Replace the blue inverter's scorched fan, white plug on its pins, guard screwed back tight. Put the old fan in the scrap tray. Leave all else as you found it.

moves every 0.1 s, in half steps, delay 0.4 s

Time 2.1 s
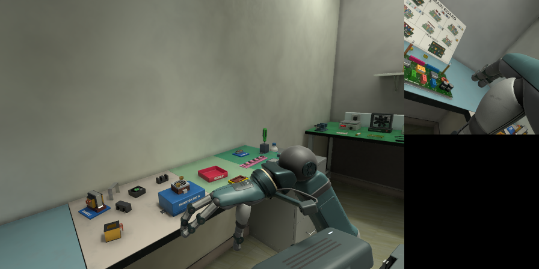C513 R502575339454588486413452485096t515488623i521606624m504606625e587624362

hold
R500498500
R500490500e500490500
R500480500e502478501
R500468500e503468500
R500460500e500460500
R500452500e493454499
R500444500e483452496
R500448500e488454498
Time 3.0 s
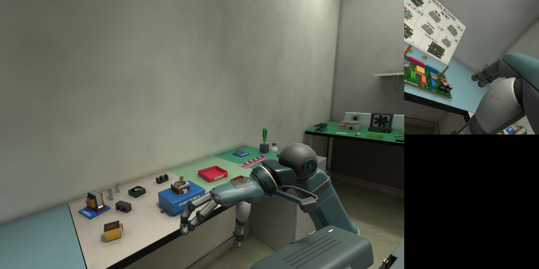C513 R502572339454588486413452485096t515488623i521606624m504606625e586620362

R500452500e494456498
R502458501e504458501
R500458500e503456500
R500456500e502456501
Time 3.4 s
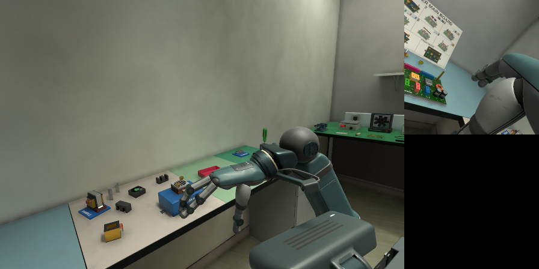C513 R502562339454588486413452485096t515488623i521606624m504606625e584611361

R500454500e498456499
R500458500e503456500
R500456500e500456500
R500458500e503456500
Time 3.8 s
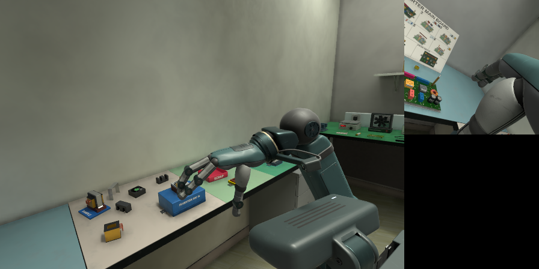C513 R502553339454588486413452485096t515488623i521606624m504606625e584602361

R500456500e502456501
R500456500e502456501
R500456500e500456500
R500456500e500458500
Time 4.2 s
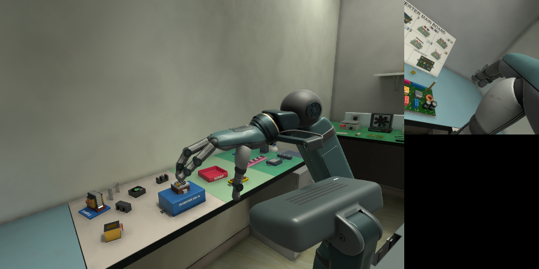C513 R502543339454588486413452485096t515488623i521606624m504606625e584593361

R502456501e502456501
R500458500e502456501
R500458500e502458501
R500456500e500458500
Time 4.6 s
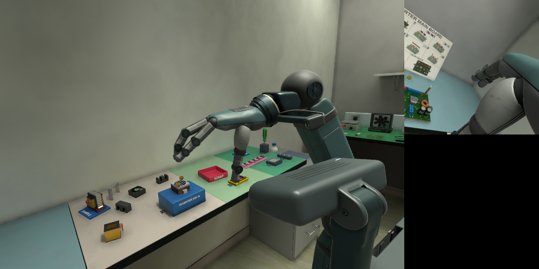C513 R502534339454588486413452485096t515488623i521606624m504606625e584584361

R500456500e500456500
R500458500e504456501
R500466500e516458503
R500474500e519466505
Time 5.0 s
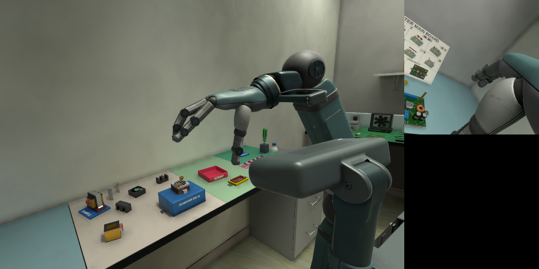C513 R502525339454588486413452485096t515488623i521606624m504606625e584575361

R502484501e512480502
hold
hold
hold
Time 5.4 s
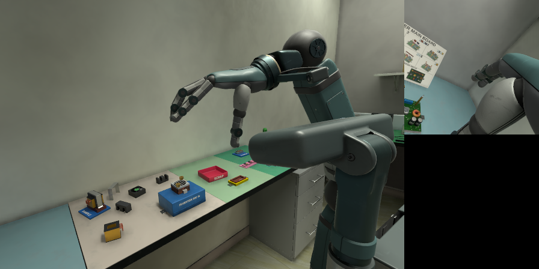C513 R502518339454588486413452485096t515488623i521606624m504606625e586566362

R500496500
R500488500e498488499
R500476500e500476500
R500466500e503464500
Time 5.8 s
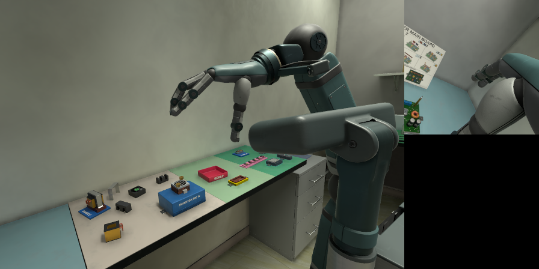C513 R502516339454588487413452485096t515488623i521606624m504606625e587565362

R500458500e500458500
R500450500e491454498
R500444500e483452496
R500448500e485454496
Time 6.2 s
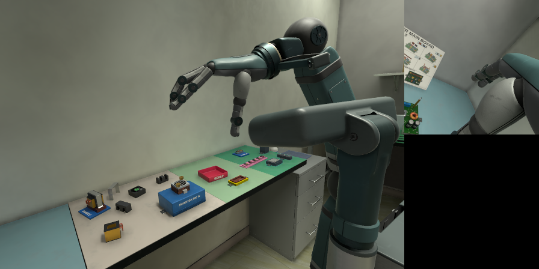C513 R502512339454588486413452485096t515488623i521606624m504606625e586561362

R500456500e498458499
R500458500e503458500
R500456500e502456501
R500456500e500456500
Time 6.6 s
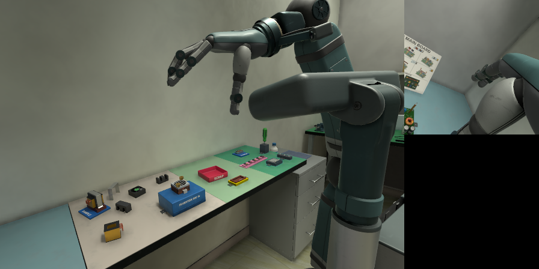C513 R502501339454588486413452485096t515488623i521606624m504606625e584552361

R500458500e502458501
R500456500e500456500
R500454500e497456500
R500456500e500456500
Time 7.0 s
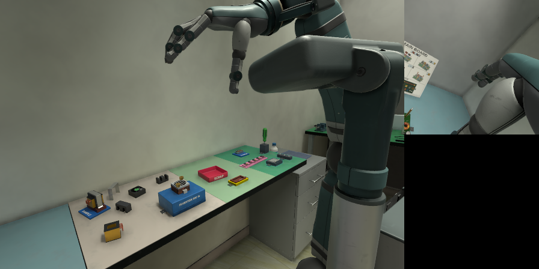C513 R502492339454588486413452485096t515488623i521606624m504606625e584543361

R500456500e500458500
R500458500e504458501
R500458500e504456501
R500454500e500456500
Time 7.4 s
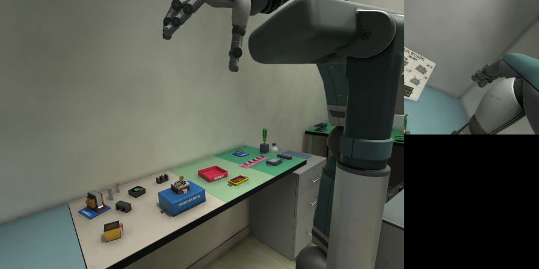C513 R502483339454588486413452485096t515488623i521606624m504606625e584534361

R502454501e500456500
R500456500e500456500
R500458500e503456500
R500458500e503456500
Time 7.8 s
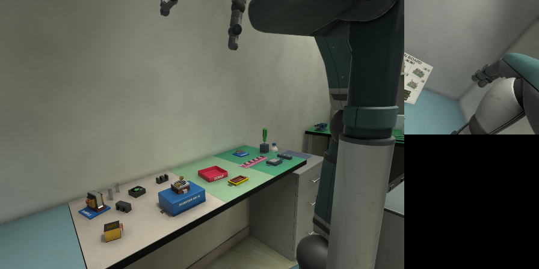C513 R502474339454588486413452485096t515488623i521606624m504606625e584524361

R500456500e500456500
R502458501e504456501
R500464500e516458503
R500476500e517468504
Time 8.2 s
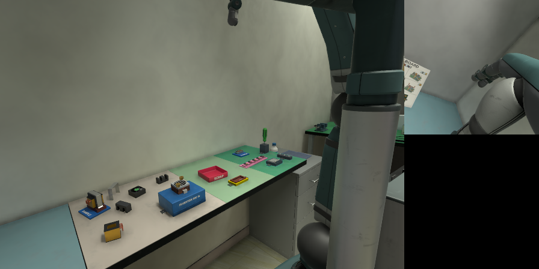C513 R502465339454588486413452485096t515488623i521606624m504606625e584515362

R500486500e509482502
R500496500
hold
hold
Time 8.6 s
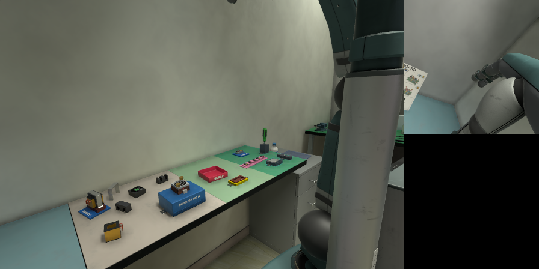C513 R502458339454588486413452485096t515488623i521606624m504606625e587507362

hold
hold
Rm500499500
Ri498500500m500485500
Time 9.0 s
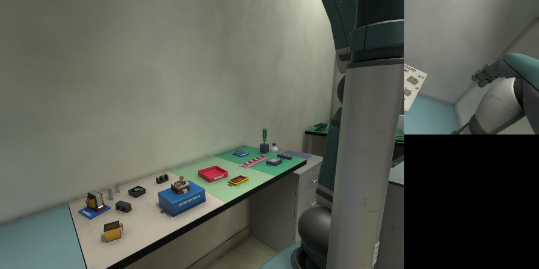C513 R502458339454588486413452485096t515488623i521606624m504606625e587507362

Ri496500500m500453485
Ri495500500m501444465
Ri496500500m502456453
Rm502480462
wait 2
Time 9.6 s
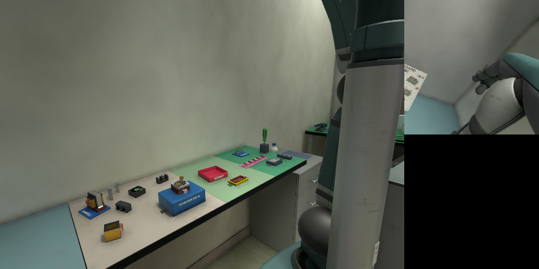C513 R502458339454588486413452485081t515488623i518606624m504564612e587507362

hold
R485508506501504498500t500511501i500484501
R467520509500506497500
R446536515501510496500t500514501i500485501
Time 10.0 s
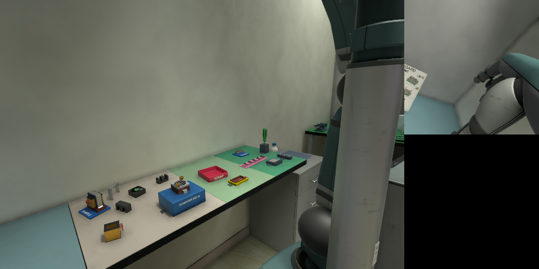C513 R502458339454588486413452485072t515488623i516605624m506544575e587507362

R432550522502512494500t500512500i500488500
R423560530502514494500t500513500i500487500
R421566536502516494500t500513500i500488500
R426572545502516491500t500512500i500488500
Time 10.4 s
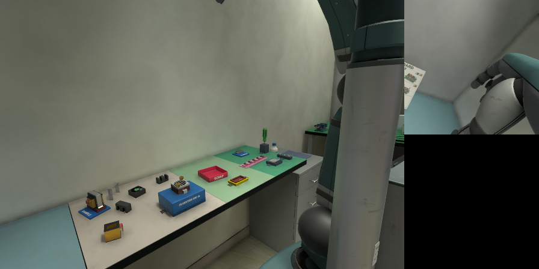C513 R496462341455589488412454488052t515499624i516590625m506544575e587507361

R434576554502518491500t500511500i500489500
R442578561502518491500t500509500i500495500
R451578568502520491500t500509500i500496500
R460578573500520490500t500502499i500495499m500500499
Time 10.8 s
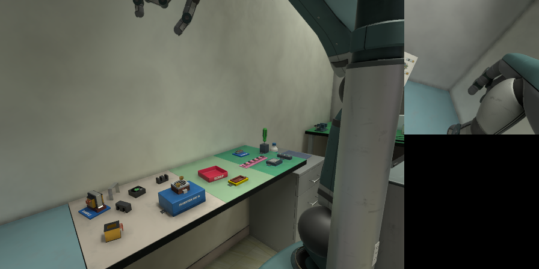C513 R481475348459591494409459497031t515514624i516575625m506544575e586506360

R466580576500520490500t501513497i502482496m500500497
R473580579500520490500t500503499i500497499m500500499
R481580583500520490500t501514497i501489497m500500498
R489580585500520490500t499497501i498509502m500500502
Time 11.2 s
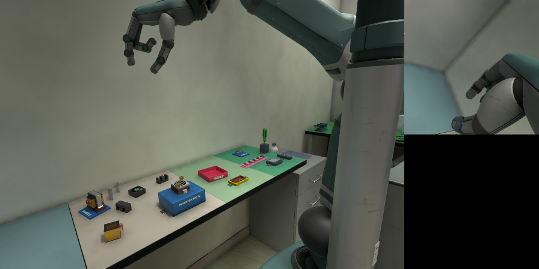C513 R470492361465594500407465510017t515524624i516568625m506543574e586506357

R495582584499520492500t499496502
R501580584499520492500t499493502
R505580585499520492500
R507578586498520490500
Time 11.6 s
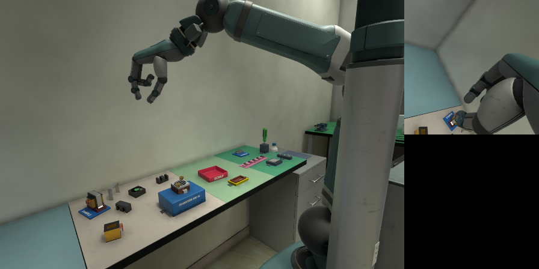C513 R466508376472596504407472523002t516533622i516558623m506543572e586506355

R508580587498520490500i500501500
R505578588498520490500
R504576589498518490500
R503574591498518490500
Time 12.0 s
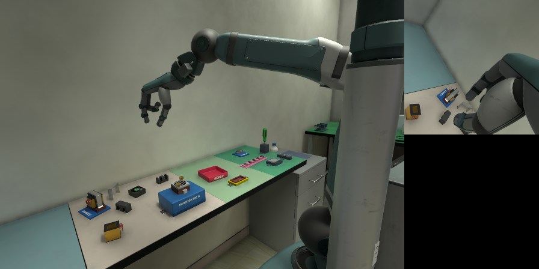C513 R466525393479598506409479537013t515526624i515566625m506544574e584506353

R504574592498518493500
R507572592498518493500
R509572593496518492500
R511572593496518492500
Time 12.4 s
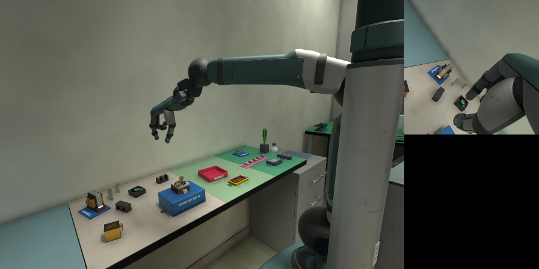C513 R467541410487599506414486549014t515526624i515567625m506544574e578505354

R516570591497518495500
R519566586497516495500
R520560579497514495500
R521554572497512495500
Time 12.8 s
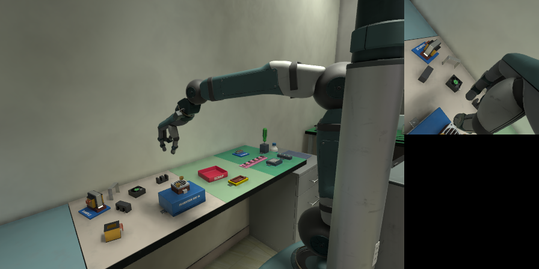C513 R468557428493600504420492560014t515526624i515567625m506544574e569505360

R520546563498512496500
R516538552498510496500
R514532543498508496500
R512524533500506497500
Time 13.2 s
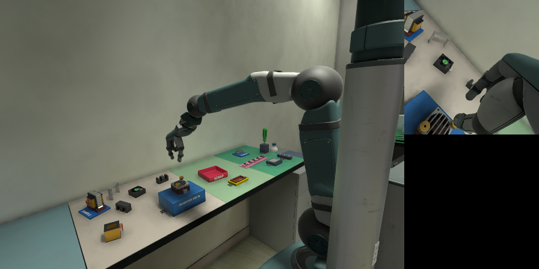C513 R472569444497600502427497568014t515526624i515567625m506544574e561506367

R511518525500504500500
R507510514500502500500
hold
hold
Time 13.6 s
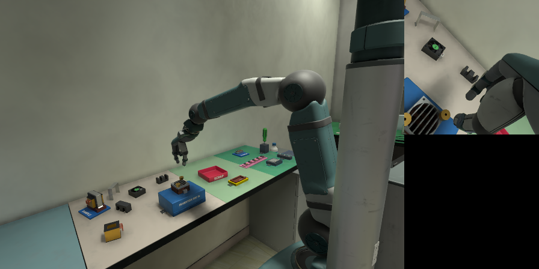C513 R474576453500600500431500572014t515526624i515567625m506544574e557507372

R502498501500500500500
R500502500
R495520496
R491540490500498500500
R489554488500496500500
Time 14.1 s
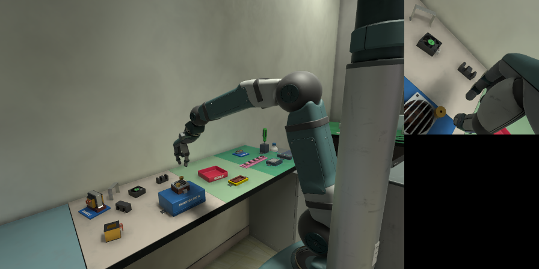C513 R475578455500600500432500573014t515526624i515567625m506544574e557507373

R491556490
R495546493500498500500
R498534496
R498518499
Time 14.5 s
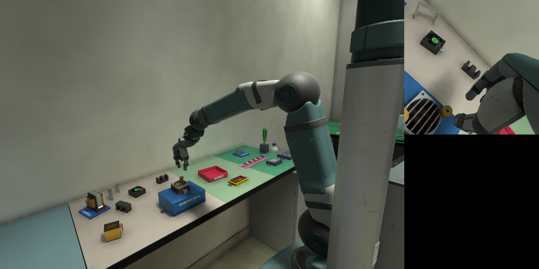C513 R474584453500600500431500572014t515526624i515567625m506544574e555508374

R500506500
hold
hold
R474500500500496500500
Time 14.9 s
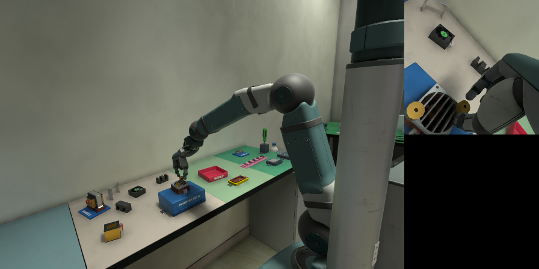C513 R473592452500600500430500572014t515526624i515567625m506544574e554508375

R459500502500494500500
R488502524500502500500
R534500541500512500500
R558500515t497505499
R552500475t493510499
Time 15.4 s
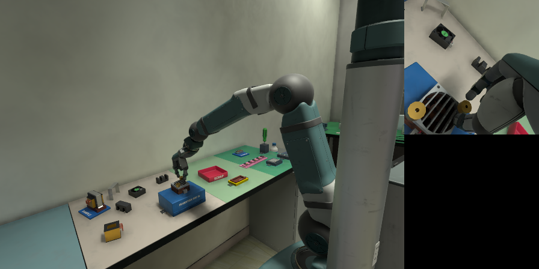C513 R470592452500600500429500570015t515526624i515567625m506544574e551509377

R510500444500494500500t498504499
R467498446500486500500t500501500
R442504485t501499500
R447502523i502491499
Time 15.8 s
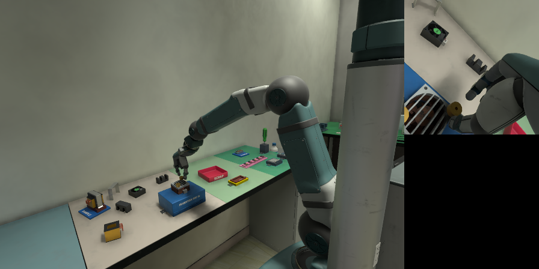C513 R476592456500600500433500574015t516525624i515567625m506544574e555508375

R489500554500506500500i500497500
R533500554500512500500i500499500
R558498515502512501500t496502500
R555500478502504501500
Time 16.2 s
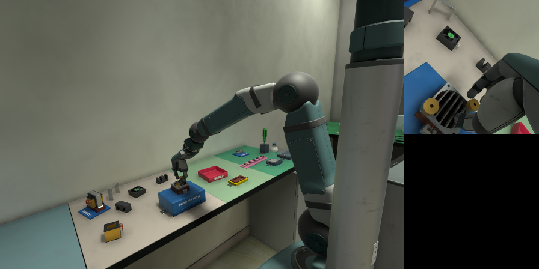C513 R470592449500600500428500570014t515527624i515569625m506543574e552509376

R513500446500494500500t496504499
R466498443500486500500t499501500
R442502485498488499500
R444502524498496499500i501491499
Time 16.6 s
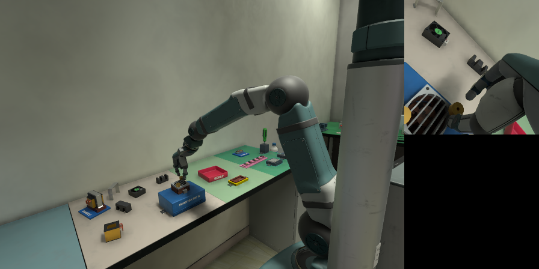C513 R476592456500600500433500574016t517524625i515567625m506543574e555508375

R487502554500506500500
R535502552500512500500i500499500
R561498514502510501500
R555500478t491507499
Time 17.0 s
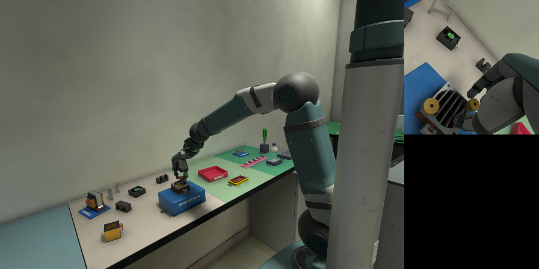C513 R470592450500600500428500569015t515526624i515568625m506543574e552509376

R511500446500494500500t497504499
R466498443500486500500
R443502484
R447502523i501491499
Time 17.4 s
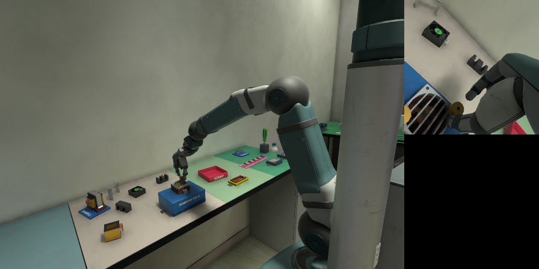C513 R476592456500600500433500574016t516524625i515567625m506543574e555508375

R488500555500506500500t500499500i500498499
R533500554500512500500
R560498516500510500500
R553500477t491508499i500501500
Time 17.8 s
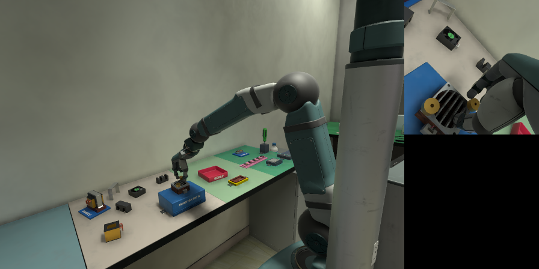C513 R470592449500600500428500570014t515527624i515568626m506543574e552509376

R509500445500494500500
R466498443500486500500t500501500
R443502484i501496500
R445502525i502491499
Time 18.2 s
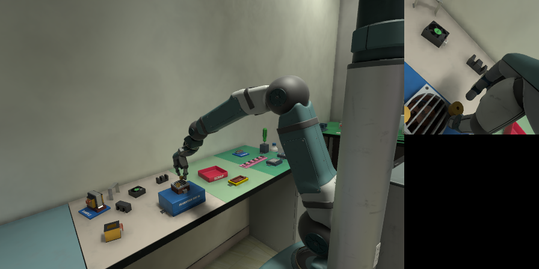C513 R476592456500600500433500574016t516524625i515567625m506543574e555508375

R488500555500506500500i500497500
R533502554500512500500
R561498514502512501500
R555500478502504501500t491507499
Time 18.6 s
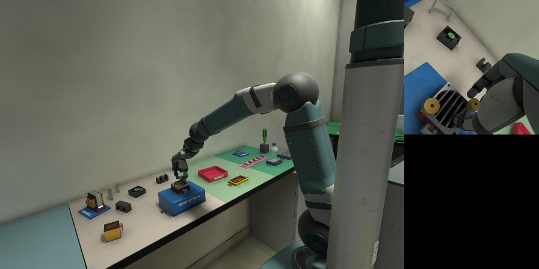C513 R470592449500600500428500570015t515526624i515569625m506543574e552509376

R511500446500492500500t496504499
R466498443500486500500t499502500
R443502484
R447502523t501500500i502491499
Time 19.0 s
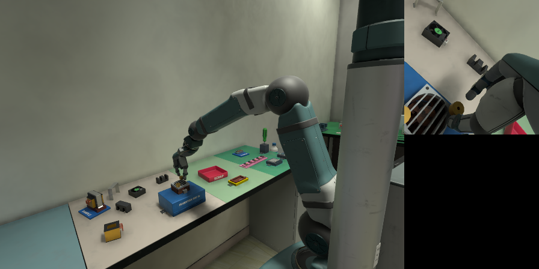C513 R476592456500600499433500574016t516524625i515567625m506543574e555508375

R487500554500506500500i501497500
R533500554500512500500i500499500
R560498516502510501500
R555500478t491507499
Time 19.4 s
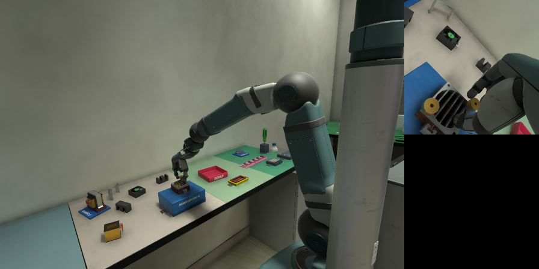C513 R470592449500600500428500570014t515527624i515568626m506543574e552509376

R511502446500492500500t496504499
R466498443500486500500t499501500
R443502484498488499500
R447502523498496499500i502491498
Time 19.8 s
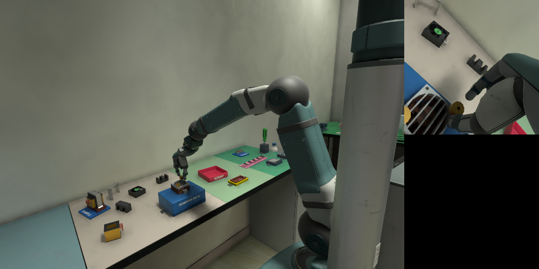C513 R476592456500600500433500574016t517524625i515567626m506543574e555508375

R487500554500506500500i500497499
R533500554500514500500i500499500
R560498516i499501500
R553500477t492508499
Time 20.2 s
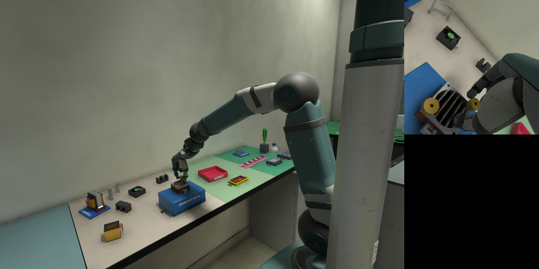C513 R470592449500600500428500569015t515526624i515568626m506543574e552509376

R512500445500494500500t497504499
R469498443500488500500t499501500
R464502483i501496500
R482502519500500500500i502490499
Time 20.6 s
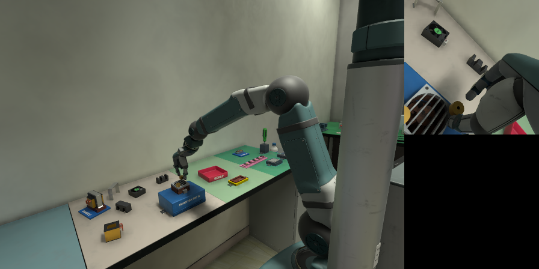C513 R476592456500600500432500574016t516524625i515567625m506543574e555508375

R499500530500504500500i501496500
R502500517i500499500
hold
hold
